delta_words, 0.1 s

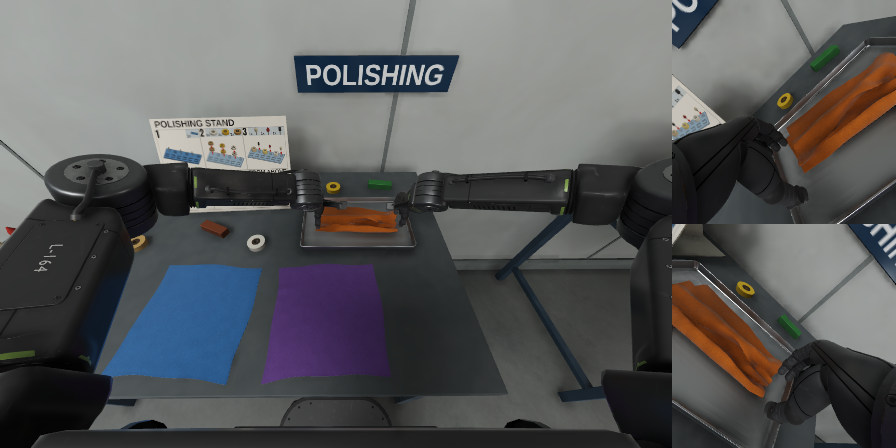R 185 475 450, 0 100 0, 1 0 100, 37, tips 13 15 104, 18 65 105, 4 64 105, -11 64 102, -24 66 92. L -50 476 454, 0 100 -1, -1 -1 -100, 57, tips 13 -5 104, 18 -74 105, 3 -75 105, -10 -75 102, -23 -76 91. Base. Head 0 48. Camera 565, 0 75 67, 100 0 0

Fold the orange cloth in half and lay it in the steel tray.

R left 3 down 12 away 31 cw 1 close 1t500499500i500499500m500499500r500500500l500500500 L right 8 down 12 away 36 cw 1 close 1t500500500i500500500m500502500r500501500l500500500 B500500500
